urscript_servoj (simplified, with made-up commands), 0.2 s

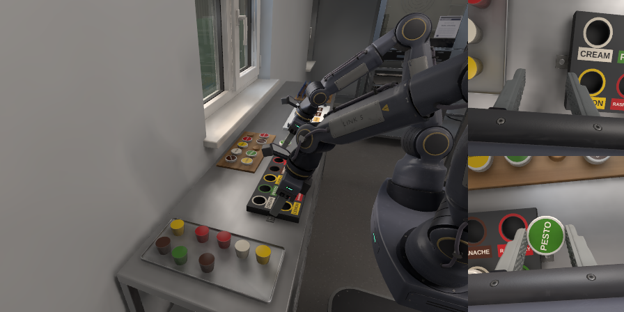R joints -11 19 -11 111 -33 29 23, 506 -230 79, 42 0 -91, 1 -100 0, 45. L joints -22 15 -9 117 -36 37 37, 446 165 88, 34 -1 -94, 0 -100 1, 49. Torso joints 502. Base. Camera 335 729 556, 33 -81 -49, -93 -37 -3
right: servoj([-0.1945, 0.3352, -0.1884, 1.9289, -0.5717, 0.5049, 0.3974])
right: rq_move(150)
left: servoj([-0.3862, 0.2688, -0.1565, 2.0492, -0.6249, 0.6425, 0.6511])
left: rq_move(143)
set_torso([0.502])
set_base([0.000, 0.000, 0.0000])

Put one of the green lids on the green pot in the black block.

right: servoj([-0.3032, 0.2846, -0.2254, 2.0343, -0.6488, 0.4969, 0.5400])
right: rq_move(153)
left: servoj([-0.2496, 0.2123, -0.1778, 2.0497, -0.5657, 0.6198, 0.4430])
set_base([0.000, 0.000, -0.0001])
